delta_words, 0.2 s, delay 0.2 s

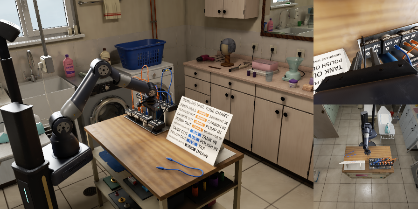R -79 780 1734, -1 94 34, -68 -25 69, 28. Base. Camera 935, -2 37 93, 100 6 0

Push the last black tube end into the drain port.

R right 3 down 17 near 5 tipnear 2 cw 1 tipleft 2 B500500500
